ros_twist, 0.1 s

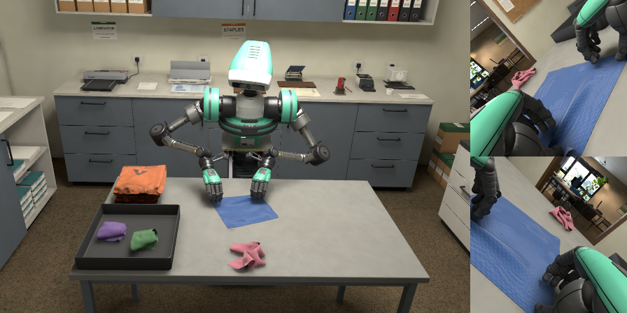R 506 -164 22, 24 9 -97, 91 34 25, 31, tips 15 24 125, 21 70 125, 4 70 125, -13 71 122, -28 72 110. L 484 16 22, 28 -12 -95, -88 37 -30, 26, tips 15 -26 125, 21 -66 125, 4 -66 125, -13 -67 122, -28 -69 109. Base. Camera 2095 -156 1012, -90 4 -44, 3 100 3

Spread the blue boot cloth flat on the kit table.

right_twist: {linear: {x: -0.076, y: 0.001, z: -0.001}, angular: {x: -0.01, y: 0.05, z: 0.11}}
right_gripper: {position: 0.035}
right_thumb: {thumb_x: 0.000, thumb_y: 0.000, thumb_z: 0.000}
right_index: {index_x: 0.000, index_y: 0.000, index_z: 0.000}
right_middle: {middle_x: 0.000, middle_y: 0.000, middle_z: 0.000}
right_ring: {ring_x: 0.000, ring_y: 0.000, ring_z: 0.000}
right_little: {little_x: 0.000, little_y: 0.000, little_z: 0.000}
left_twist: {linear: {x: 0.003, y: 0.003, z: 0.001}, angular: {x: -0.02, y: 0.05, z: 0.06}}
left_gripper: {position: 0.032}
left_thumb: {thumb_x: -0.001, thumb_y: 0.009, thumb_z: 0.002}
left_index: {index_x: 0.000, index_y: -0.011, index_z: 0.000}
left_middle: {middle_x: 0.000, middle_y: 0.000, middle_z: 0.000}
left_ring: {ring_x: 0.000, ring_y: 0.000, ring_z: 0.000}
left_little: {little_x: 0.000, little_y: 0.000, little_z: 0.000}
cmd_vel: {linear: {x: 0.000, y: 0.000}, angular: {z: 0.00}}
